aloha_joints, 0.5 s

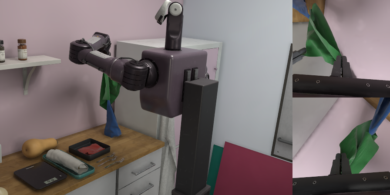R joints 6 50 -21 124 6 -53 7, 596 -255 1242, 94 -6 -33, -18 75 -64, 2. L joints 101 9 -89 74 -45 -9 66, 659 -162 1351, 57 -56 -60, 81 23 54, 2. Torso joints 941. Base. Camera -739 1156 1708, 60 -75 -27, -77 -64 6
[1.757, 0.160, -1.556, 1.283, -0.794, -0.165, 1.160, 0.02, 0.103, 0.866, -0.369, 2.165, 0.102, -0.920, 0.122, 0.02, 0.941, 0.000, 0.000, 0.000]

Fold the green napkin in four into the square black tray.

[1.745, 0.210, -1.585, 1.344, -0.820, -0.199, 1.140, 0.03, 0.156, 0.872, -0.447, 2.140, 0.139, -0.967, 0.033, 0.03, 0.941, 0.000, 0.000, 0.001]
